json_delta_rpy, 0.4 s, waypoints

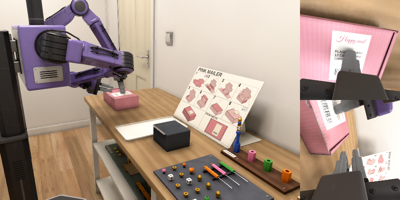R 391 48 136, 94 -8 -34, 34 -3 94, 12. L 506 127 86, 12 -19 -98, -12 -98 17, 0. Base. Camera -116 -1159 474, 51 80 -30, 84 -54 0

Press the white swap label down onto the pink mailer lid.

{"right": {"position": {"x": -7.0, "y": -66.7, "z": 10.0}, "rotation": {"roll": -0.1, "pitch": 0.0, "yaw": -0.4}}, "left": {"position": {"x": -32.8, "y": 4.3, "z": 10.0}, "rotation": {"roll": 0.4, "pitch": -0.2, "yaw": 0.0}}}
